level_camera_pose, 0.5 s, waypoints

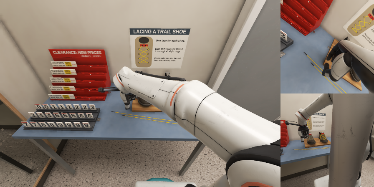R -75 491 498, 1 100 -1, -3 1 100, 4, tips 24 48 154, 25 85 157, 9 61 105, -14 57 94, -30 56 84. Base. Camera 587, 0 63 78, 100 0 0
R481623374501600499497501600004t500500500i500500500m500500500r500500500l500500500 B500500500

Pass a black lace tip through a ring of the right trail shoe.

R465629377501600499516501599003i500499500
